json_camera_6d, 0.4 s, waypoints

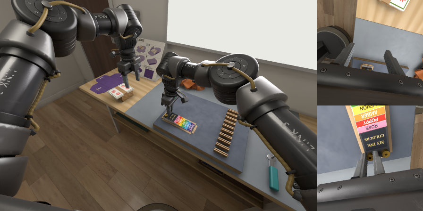R 63 28 681, 1 72 69, -57 57 -59, 15. L -138 -125 641, 0 72 69, 55 -58 60, 71. Base. Camera 1351, 0 -72 -69
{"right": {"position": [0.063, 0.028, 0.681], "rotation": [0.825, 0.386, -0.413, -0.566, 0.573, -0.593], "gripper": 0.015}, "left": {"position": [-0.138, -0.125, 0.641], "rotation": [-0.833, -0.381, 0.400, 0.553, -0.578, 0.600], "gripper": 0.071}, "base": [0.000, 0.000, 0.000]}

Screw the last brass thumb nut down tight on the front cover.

{"right": {"position": [0.062, 0.028, 0.681], "rotation": [0.043, 0.694, -0.719, -0.999, 0.031, -0.030], "gripper": 0.008}, "left": {"position": [-0.138, -0.125, 0.641], "rotation": [-0.833, -0.381, 0.401, 0.553, -0.578, 0.600], "gripper": 0.071}, "base": [0.000, 0.000, 0.000]}
